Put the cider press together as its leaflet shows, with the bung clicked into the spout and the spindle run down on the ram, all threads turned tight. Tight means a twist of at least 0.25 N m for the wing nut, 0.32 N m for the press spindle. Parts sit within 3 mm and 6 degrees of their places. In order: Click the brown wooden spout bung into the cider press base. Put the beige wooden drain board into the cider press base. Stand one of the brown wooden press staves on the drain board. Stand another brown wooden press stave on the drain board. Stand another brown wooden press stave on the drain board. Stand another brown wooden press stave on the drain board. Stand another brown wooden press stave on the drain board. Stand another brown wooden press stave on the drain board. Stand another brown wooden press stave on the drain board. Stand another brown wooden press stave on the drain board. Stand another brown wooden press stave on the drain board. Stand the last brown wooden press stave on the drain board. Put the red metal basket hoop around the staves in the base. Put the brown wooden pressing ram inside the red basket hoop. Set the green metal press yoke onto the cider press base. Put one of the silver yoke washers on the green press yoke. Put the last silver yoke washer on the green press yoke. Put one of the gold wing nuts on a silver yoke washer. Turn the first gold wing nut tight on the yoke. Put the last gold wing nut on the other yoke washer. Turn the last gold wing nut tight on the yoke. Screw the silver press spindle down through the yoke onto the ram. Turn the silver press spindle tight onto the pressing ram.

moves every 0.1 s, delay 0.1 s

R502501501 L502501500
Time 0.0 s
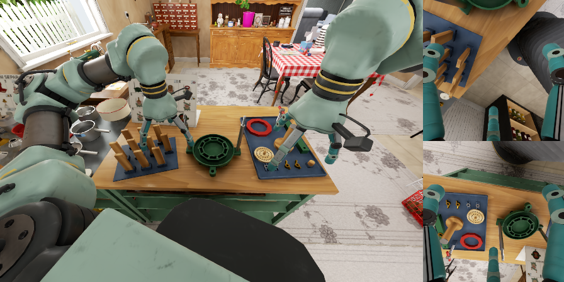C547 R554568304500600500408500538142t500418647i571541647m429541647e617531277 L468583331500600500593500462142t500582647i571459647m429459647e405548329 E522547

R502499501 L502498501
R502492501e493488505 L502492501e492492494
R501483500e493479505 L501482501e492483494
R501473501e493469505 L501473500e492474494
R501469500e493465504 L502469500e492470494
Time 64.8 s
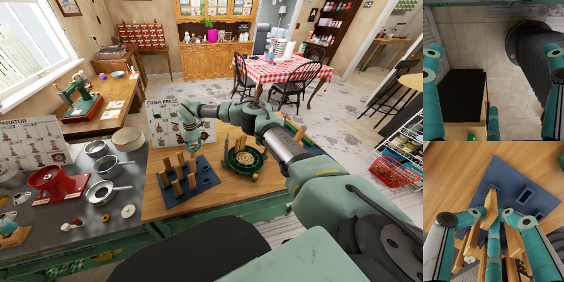C544 R479638376500600500548500412007t500481647i508504647m495504647e539565341 L390578255500600500574500567142t500582647i571459647m429459647e361548199 E478543

R502488499
R502478499500501500500
R503469499500502500500
R507461503500509500500
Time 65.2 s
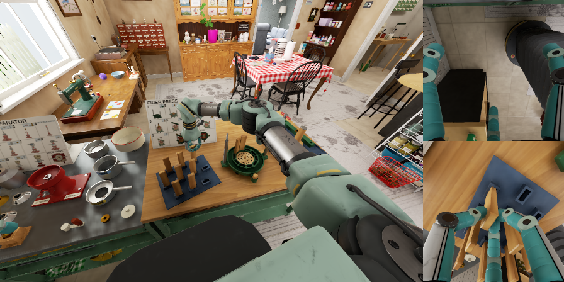C544 R479635376500600500548500412007t500481647i508504647m495504647e540563341 L390578255500600500574500567142t500582647i571459647m429459647e361548199 E478543

R513456507500517500500
R521453513500530500500
R529452518500541500500
R535452522500551500500
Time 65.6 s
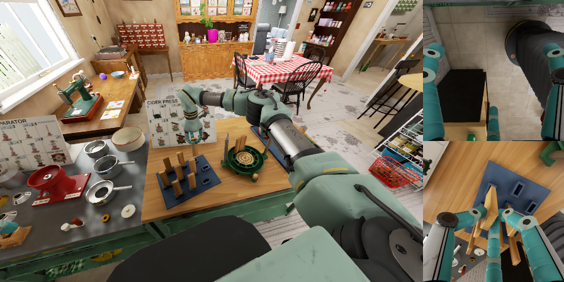C544 R482622378500600500533500406007t500481647i508504647m495504647e543555342 L390578255500600500574500567142t500582647i571459647m429459647e361548199 E478543

R540453523500556500500
R544459521500558500500
R549468517500558500500
R556478511500559500500e539498498
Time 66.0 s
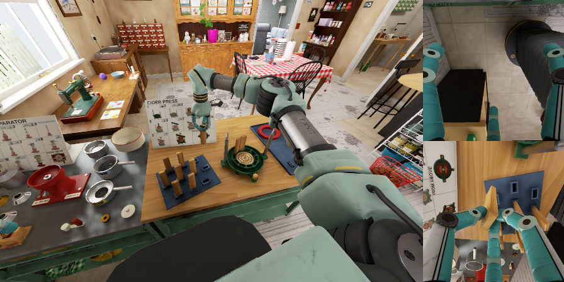C544 R492609384500600500481500402007t500481647i508504647m495504647e550547342 L390578255500600500574500567142t500582647i571459647m429459647e361548199 E478543

R560485503500559500500
R563488493500559500500
R562488486500558500500
R557486480500555500500
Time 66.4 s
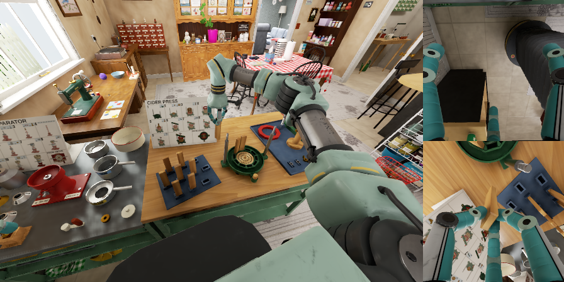C544 R512601388500600500419500442007t500481647i508504647m495504647e566547341 L390578255500600500574500567142t500582647i571459647m429459647e361548198 E478543

R551486478500550500500
R539488481500539500500
R527491486500527500500
R514495492499515500500
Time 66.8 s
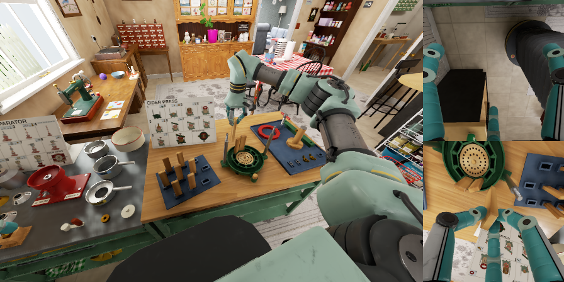C544 R528597382500600500400500491007t500481647i508504647m495504647e583548336 L390578255500600500574500567142t500582647i571459647m429459647e360548198 E478543

hold
R502499498
hold
hold
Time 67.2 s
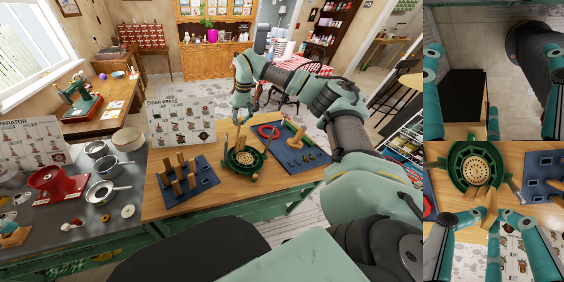C544 R533596380500600500400500510007t500481647i508504647m495504647e587548335 L390578255500600500574500567142t500582647i571459647m429459647e360548199 E478543

hold
hold
R502502500500501500500
R502507501
R503521501
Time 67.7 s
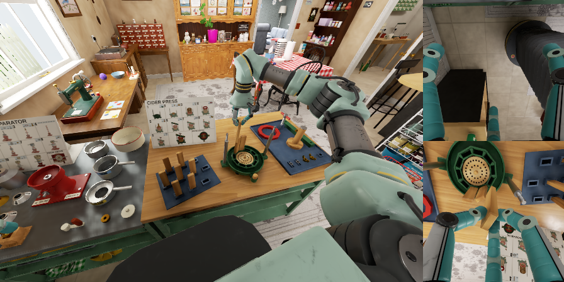C544 R533597380500600500400500510007t500481647i508504647m495504647e587548335 L390578255500600500574500567142t500582647i571459647m429459647e360548199 E478543

R502535501499501500500
R502548500
R501554500
R501555499
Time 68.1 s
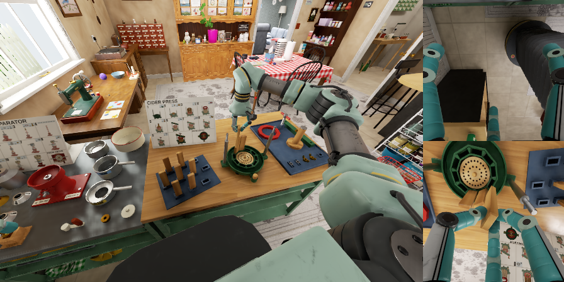C544 R534608380500600499401500511007t500481647i508504647m495504647e587553335 L390578255500600500574500567142t500582647i571459647m429459647e360548199 E478543

R501551499
R501539499
R501527499
R501519499
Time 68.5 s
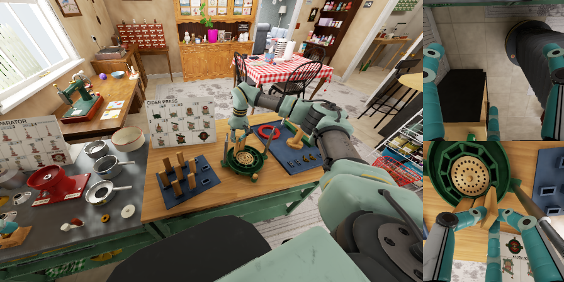C544 R534624380500600498401500511007t500481647i508504647m495504647e587563335 L390578255500600500574500567142t500582647i571459647m429459647e360548198 E478543

R500517498501500500500
R500516499
R500513499
R501508499
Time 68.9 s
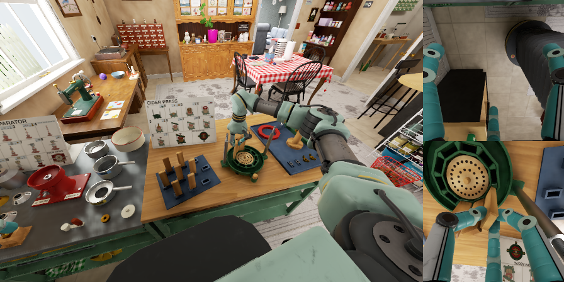C544 R534631380500600499401500511007t500481647i508504647m495504647e587567334 L390578255500600500574500567142t500582647i571459647m429459647e360548199 E478543

hold
hold
Rt500503500m497500500
Rt500505500m496500500
Rt500507499m496499500
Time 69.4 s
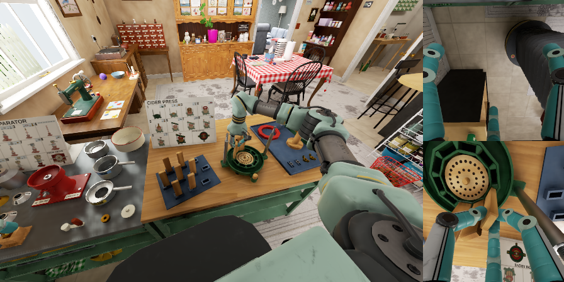C544 R534632380500600499401500511008t500481647i507505647m494505647e587568334 L390578255500600500574500567142t500582647i571459647m429459647e360548199 E478543

Rt500504499i499498499m499499500
Rt500499499i501499500m502499500
R501497499t500497499i502500500m501500500
R501492499t500497499i504501500m499500500
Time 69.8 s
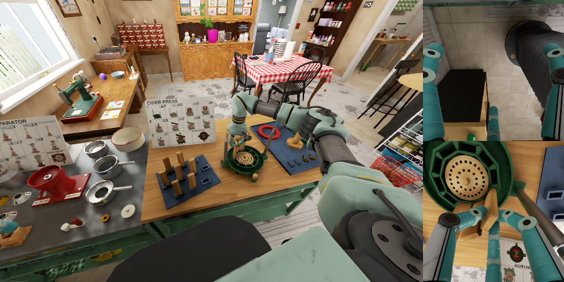C544 R534632380500600499401500511010t500480648i507506647m492506647e587568334 L390578255500600500574500567142t500582647i571459647m429459647e360548199 E478543

R500482499500495500500t500496500i504502500m497501500
R500469499500488500500t500493500i511505500m490505500
R495459497500476501500t500492500i513507500m487507500
R487456492500463501500t500497499m489506500
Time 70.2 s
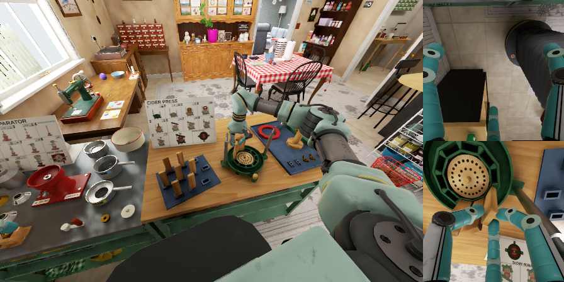C544 R534628380500600499400500506019t500475647i512508647m489507647e587566334 L390578255500600500574500567142t500582647i571459647m429459647e360548198 E478543

R473463486500452501500t500502499
R459475479500444500500
R447487474500440500500
R440495471501438500500
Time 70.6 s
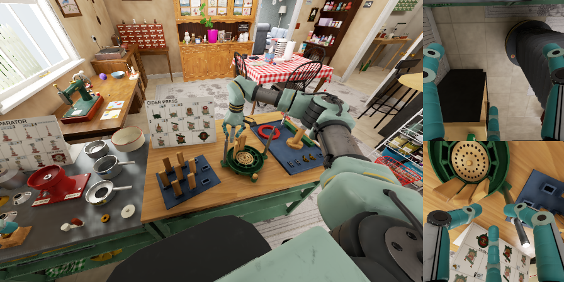C544 R526616377499600499409499459036t500473646i522513647m478513647e584557336 L390578255500600500574500567142t500582647i571459647m429459647e360548199 E478543

R437502469501438500500
R437508469501438500500
R438515469500438500500
R439520469500438500500
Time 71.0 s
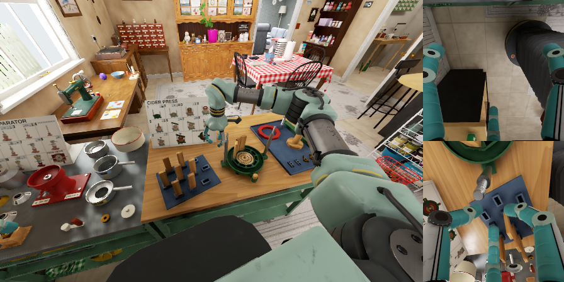C544 R506616367500600500457500410036t500474646i523513647m478513647e571555340 L390578255500600500574500567142t500582647i571459647m429459647e360548199 E478543

R443523471500441500500
R450524474500448501500
R461521480500459501500
R475517486500473501500
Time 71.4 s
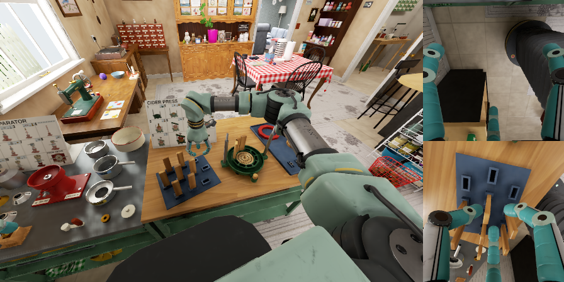C544 R487623358501600500524500403036t500474646i523513647m478513647e555556342 L390578255500600500574500567142t500582647i571459647m429459647e361548199 E478543

R487510493500485501500
R496505497
R500501499500498500500
hold
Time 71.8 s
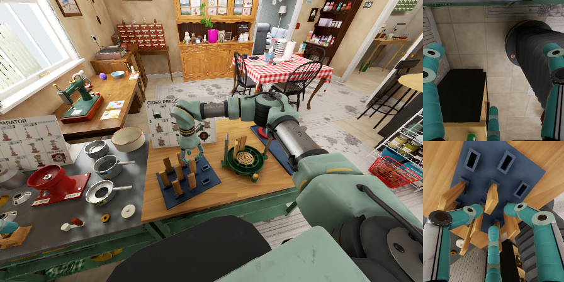C544 R480628355500600500547500412036t500474646i523513647m478513647e549559342 L390578255500600500574500567142t500582647i571459647m429459647e361548199 E478543

R501499499
hold
R501500499
R502504499
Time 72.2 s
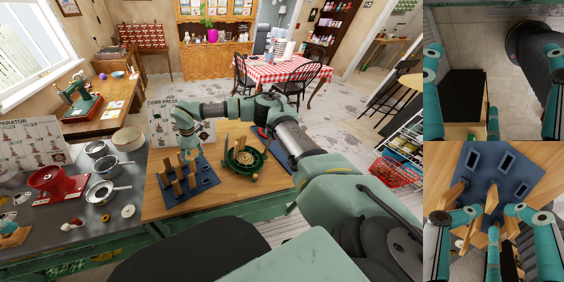C544 R479628355500600500548500412036t500474646i523513647m478513647e548559342 L390578255500600500574500567142t500582647i571459647m429459647e361548199 E478543

R503510499
R504517499
R503523500
R502521500
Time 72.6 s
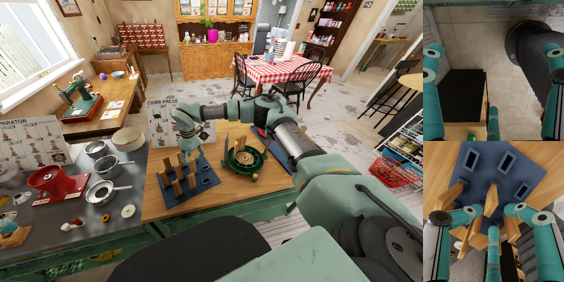C544 R480631355500600500547500412036t500474646i523513647m478513647e548560342 L390578255500600500574500567142t500582647i571459647m429459647e361548199 E478543

R502517499
R501509499
hold
hold
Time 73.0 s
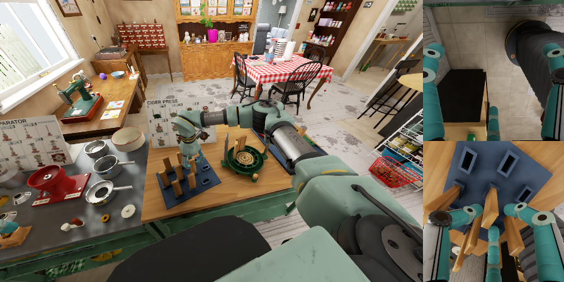C544 R480638355500600500547500412036t500474646i523513647m478513647e548565342 L390578255500600500574500567142t500582647i571459647m429459647e361548199 E478543

hold
Rt500509500i493496500m506496500
Ri494497501m506497501
Ri494497501m506497501
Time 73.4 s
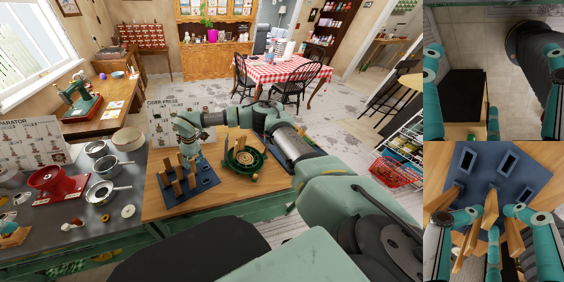C544 R480638355500600500547500412029t500478647i520512647m480511647e548565342 L390578255500600500574500567142t500582647i571459647m429459647e361548199 E478543

Ri494497501m506497501
Ri494496500m506496500
Ri493495499m507495499
Rt500501500i492495498m508495498
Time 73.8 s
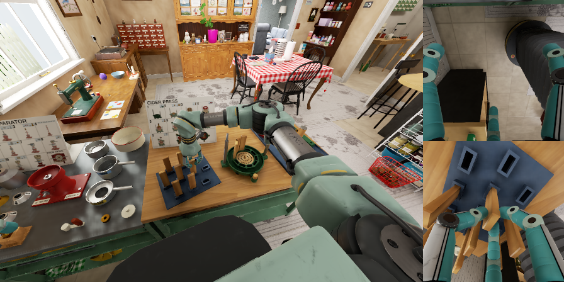C544 R480638355500600500547500412017t500482647i513508649m487508648e548565342 L390578255500600500574500567142t500582647i571459647m429459647e361548199 E478543

Rt500502500i491494497m508494498
Rt500504500i491493496m508493497
Rt500506498i491492494m509492495
Rt500509497i492492494m508492494
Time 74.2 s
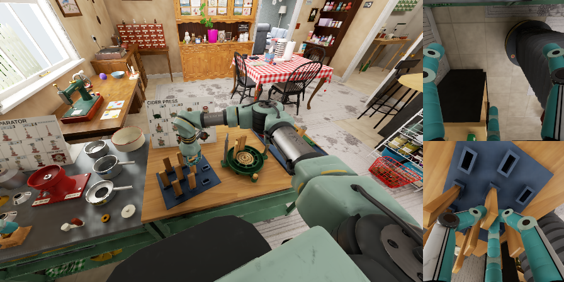C544 R480638355500600500547500412008t500480648i506504647m493504648e548565342 L390578255500600500574500567142t500582647i571459647m429459647e361548199 E478543

Rt500511495i493493495m506494495
Rt500513493i495494495m504495496
hold
R502496499
R502492499
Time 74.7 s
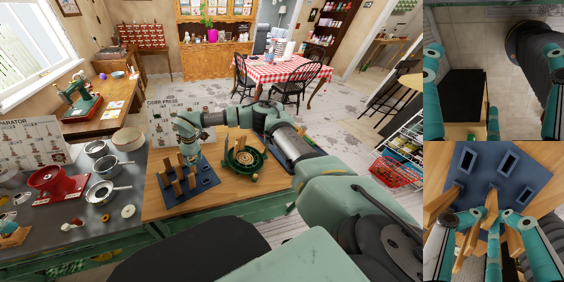C544 R480638355500600500547500412007t500482647i506505646m493505647e548565342 L390578255500600500574500567142t500582647i571459647m429459647e361548199 E478543

R502484499
R502475499500501500500
R506465498500504500500
R514459496500510500500
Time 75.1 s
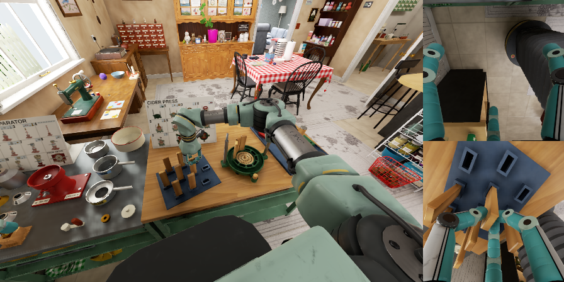C544 R480634355500600500547500412007t500482647i506505646m493505647e548562342 L390578255500600500574500567142t500582647i571459647m429459647e361548199 E478543

R527456493500520500500
R542455489500530501500
R554458488500539501500
R564463490500545500500
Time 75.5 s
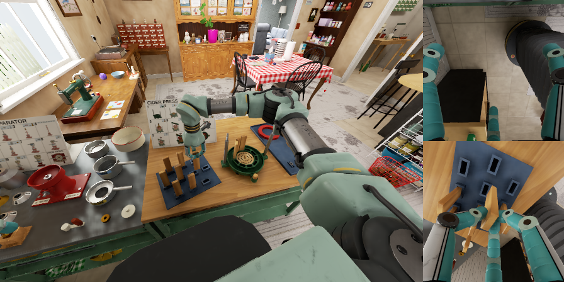C544 R487621353500600500530500405007t500482647i506505646m493505647e557555342 L390578255500600500574500567142t500582647i571459647m429459647e361548199 E478543

R568470497499548500500
R571477506499549500500
R569479517499549500500
R565477527499549500500
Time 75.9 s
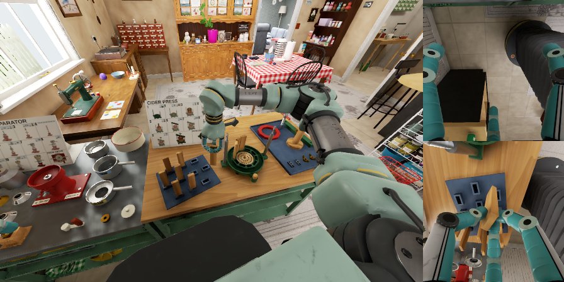C544 R508610352499600500478500402007t500482647i506505646m493505647e577551339 L390578255500600500574500567142t500582647i571459647m429459647e360548199 E478543

R558473534500547500500
R551470537500545499500
R541471533500537499500
R530477526500528499500
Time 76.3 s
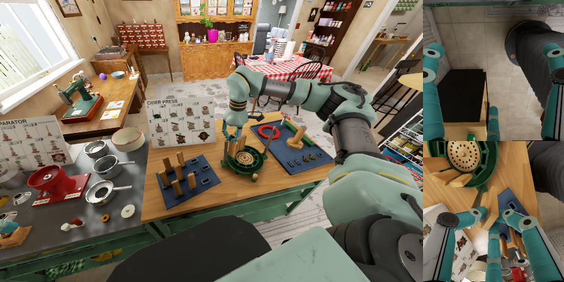C544 R528602362499600500430500428007t500482647i506505646m493505647e592549332 L390578255500600500574500567142t500582647i571459647m429459647e360548199 E478543

R518485516500517500500
R509492507500509500500
hold
hold
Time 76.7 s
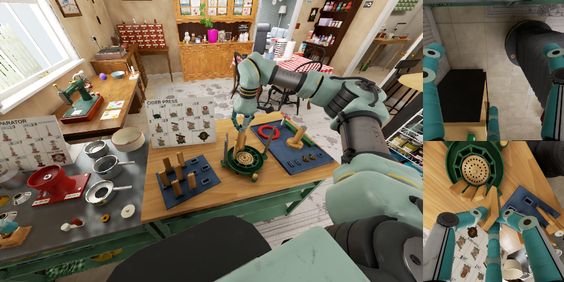C544 R535597368500600500415500448007t500482647i506505646m493505647e595546331 L390578255500600500574500567142t500582647i571459647m429459647e360548199 E478543

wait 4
R500499498
hold
hold
hold
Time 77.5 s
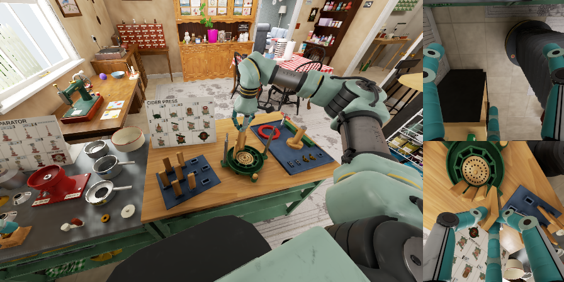C544 R536596369500600500414500449007t500482647i506505646m493505647e595546331 L390578255500600500574500567142t500582647i571459647m429459647e360548199 E478543

R501502501
R501507502
R501521503501500499500
R501534502
R501547501
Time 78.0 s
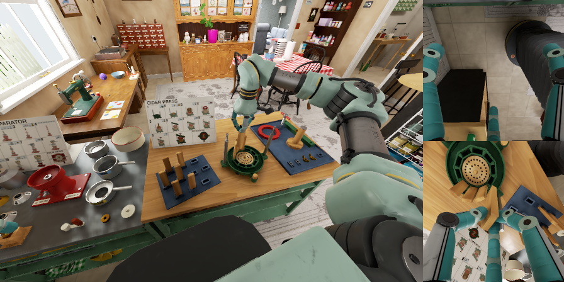C544 R536599369500600500414500449007t500482647i506505646m493505647e595547331 L390578255500600500574500567142t500582647i571459647m429459647e360548199 E478543

R501554500
R501555500
R501551499
R501540499
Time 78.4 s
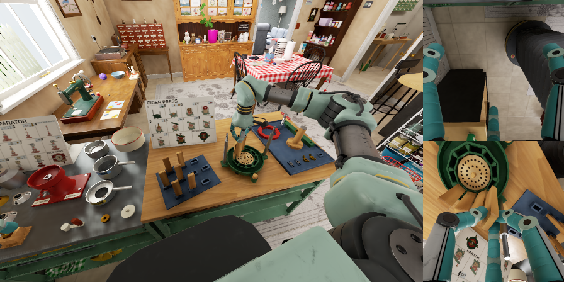C544 R536613370501600500414501449007t500482647i506505646m493505647e595556331 L390578255500600500574500567142t500582647i571459647m429459647e360548199 E478543

R501528499
R501520499
R501517499
R501516499
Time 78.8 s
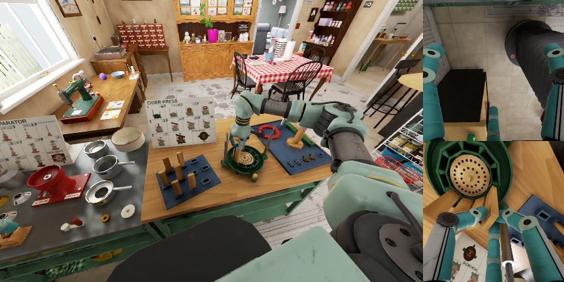C544 R536627370501600500414501449007t500482647i506505646m493505647e594563331 L390578255500600500574500567142t500582647i571459647m429459647e360548199 E478543

R500513499
R500508499
hold
hold
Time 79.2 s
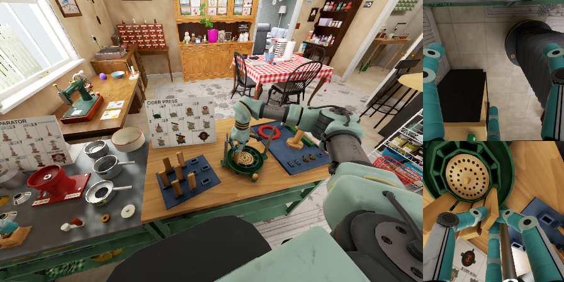C544 R536632370501600501414501449007t500482647i506505646m493505647e594565331 L390578255500600500574500567142t500582647i571459647m429459647e360548199 E478543

Rt500501500i501499501m500499500
R501500499t500501500i500499500
R501496499t500499500i501500500m499500500
R501490499t500499499i501501499m498501499
R501477499t500498499i503501499m497501499
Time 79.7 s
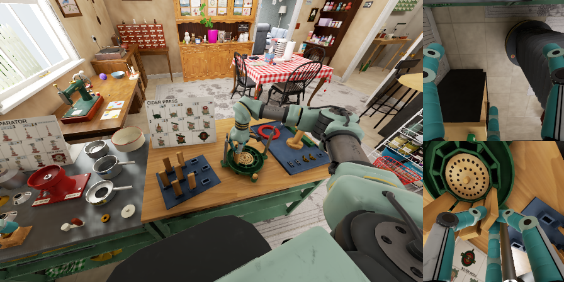C543 R536632370501600501414501449009t500480647i507505647m493505647e594565331 L390578255500600500574500567142t500582647i571459647m429459647e360548199 E478543

R501463499t500497500i504502500m496502500
R501447499t500490500i514507501m486507501
R500437498500499500500t500492500
R494435495500495500500t500498500m491505500
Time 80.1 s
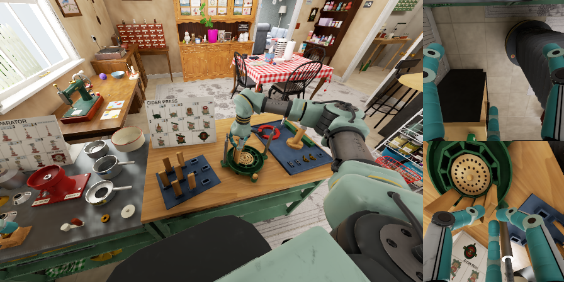C544 R536623370501600501414501449021t500475647i512508646m487508647e595560331 L390578255500600500574500567142t500582647i571459647m429459647e360548199 E478543

R487441489499490500500t500503500
R473456481499480500500i502501500
R460471472499472500500
R448486465500463500500i501500500
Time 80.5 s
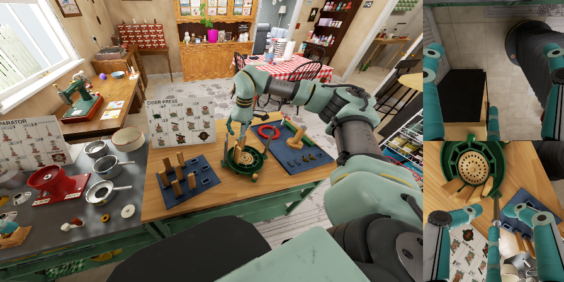C544 R533605368500600501417501444036t500473647i521513647m478513647e593550332 L390578255500600500574500567142t500582647i571459647m429459647e360548199 E478543

R441496460500459500500
R439507459500456500500
R441517460499455500500
R445528462499455500500
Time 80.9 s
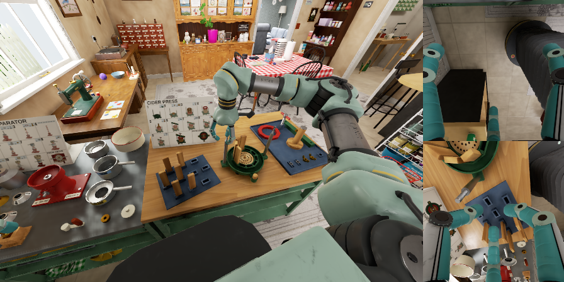C544 R514600356500600501452501412036t500474647i522513647m478513647e581547337 L390578255500600500574500567142t500582647i571459647m429459647e360548199 E478543

R448536464499455500500
R450543465500455501500
R452545467500456501500
R457544470500460501500
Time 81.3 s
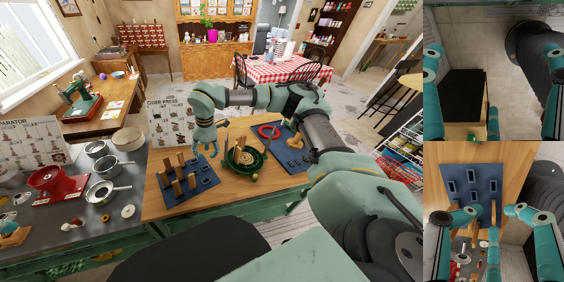C544 R496611344501600500502500400036t500474647i522513647m478513647e565551341 L390578255500600500574500567142t500582647i571459647m429459647e360548199 E478543

R464539474500466501500
R475530482500476501500
R485521489500486501500
R494511495500494500500
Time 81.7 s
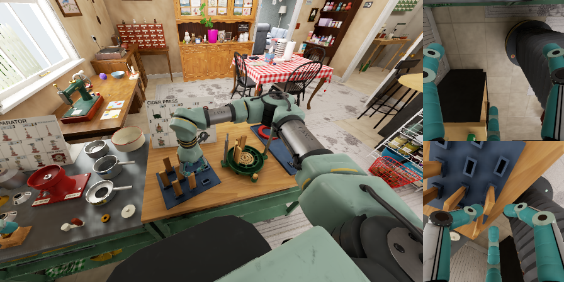C544 R482625335500600500543500410036t500474647i522513647m478513647e552559342 L390578255500600500574500567142t500582647i571459647m429459647e361548199 E478543

hold
hold
hold
hold
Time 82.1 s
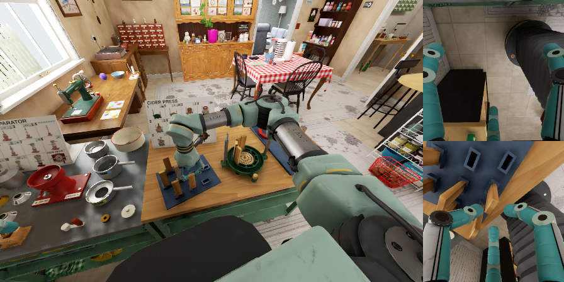C544 R480628334501600500548500412036t500474647i522513647m478513647e549560342 L390578255500600500574500567142t500582647i571459647m429459647e361548199 E478543

hold
hold
R502498500
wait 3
R502504499
R503510499
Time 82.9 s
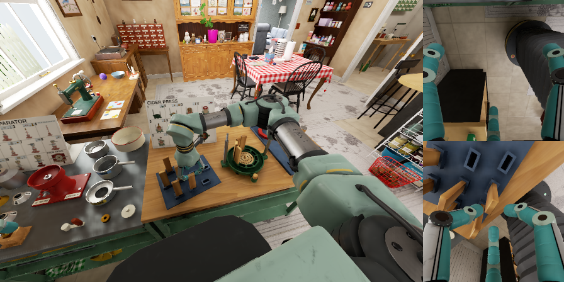C544 R480628334500600500547500412036t500474647i522513647m478513647e550560342 L390578255500600500574500567142t500582647i571459647m429459647e361548199 E478543

R504518499
R504523500500501501500
R503522500
R502517500
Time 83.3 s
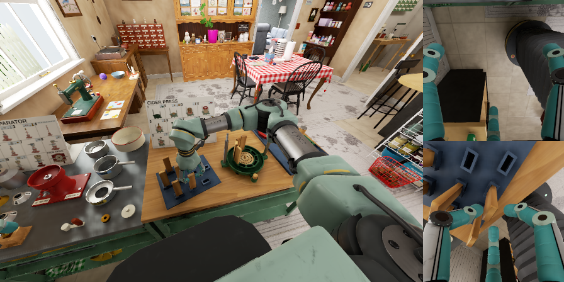C544 R481634334500600500547500412036t500474647i522513647m478513647e550564342 L390578255500600500574500567142t500582647i571459647m429459647e361548199 E478543

R502509499500500500500
hold
R501500499
hold
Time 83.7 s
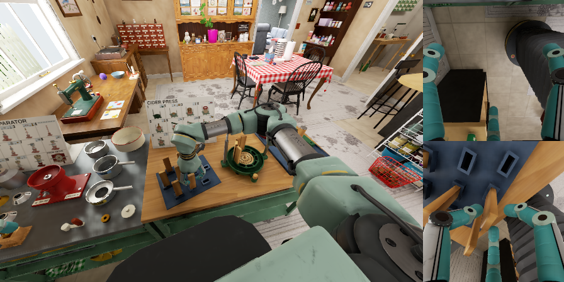C544 R481638334500600500547500412036t500474647i522513647m478513647e550567342 L390578255500600500574500567142t500582647i571459647m429459647e361548199 E478543

hold
Rt500509500i494497501m505496501
hold
Ri494497501m506497501
Ri494496501m506497501
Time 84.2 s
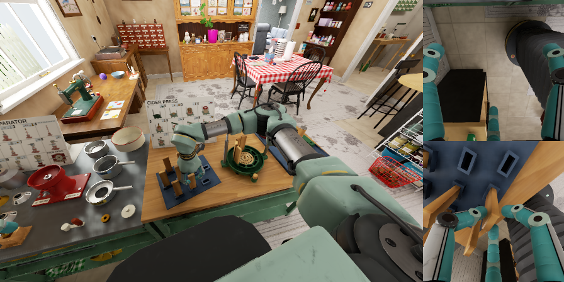C544 R481638334500600500547500412024t500482647i518511648m481510648e550567342 L390578255500600500574500567142t500582647i571459647m429459647e361548199 E478543

Ri494496500m506497500
Ri493495499m507495499
Ri492495498m508495498
Ri492494497m508495497
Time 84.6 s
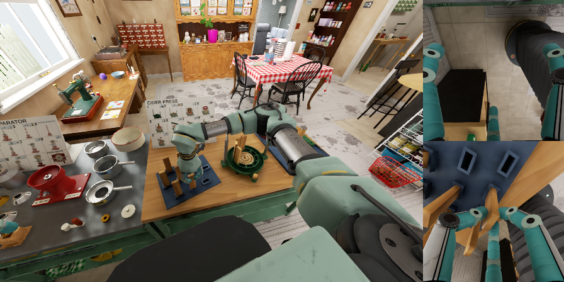C544 R481638334500600500547500412015t500482647i512507648m488507648e550567342 L390578255500600500574500567142t500582647i571459647m429459647e361548199 E478543

Rt500503498i491493496m508494497
Rt500505497i491492495m508493496
Rt500508497i492492495m508493496
Rt500510496m507493495
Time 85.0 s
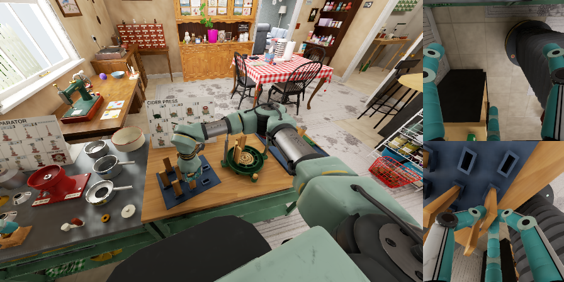C544 R481638334500600500547500412008t500480647i506504647m493504647e550567342 L390578255500600500574500567142t500582647i571459647m429459647e361548199 E478543

hold
hold
R501495499
R501490499
